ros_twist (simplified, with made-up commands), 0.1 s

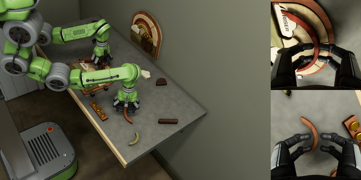R 408 -417 40, 0 0 -100, -78 62 1, 21, tips 18 -18 131, 18 19 131, -18 18 130, -18 -18 131. L 482 -62 37, 0 0 -100, 100 1 0, 10, tips 18 13 130, 18 -13 131, -18 -13 131, -18 13 131. Base. Camera -87 -1004 984, 47 51 -72, 80 -59 10

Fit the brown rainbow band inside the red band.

right_twist: {linear: {x: 0.014, y: 0.015, z: -0.014}, angular: {x: 0.00, y: 0.00, z: 0.00}}
right_gripper: {position: 0.021}
right_thumb: {thumb_x: 0.000, thumb_y: 0.000, thumb_z: 0.000}
right_index: {index_x: 0.000, index_y: 0.000, index_z: 0.000}
right_middle: {middle_x: 0.000, middle_y: 0.000, middle_z: 0.000}
right_ring: {ring_x: 0.000, ring_y: 0.000, ring_z: 0.000}
left_twist: {linear: {x: 0.000, y: 0.003, z: -0.016}, angular: {x: 0.00, y: 0.00, z: 0.00}}
left_gripper: {position: 0.000}
left_thumb: {thumb_x: 0.000, thumb_y: 0.000, thumb_z: 0.000}
left_index: {index_x: 0.000, index_y: 0.000, index_z: 0.000}
left_middle: {middle_x: 0.000, middle_y: 0.000, middle_z: 0.000}
left_ring: {ring_x: 0.000, ring_y: 0.000, ring_z: 0.000}
cmd_vel: {linear: {x: 0.000, y: 0.000}, angular: {z: 0.00}}
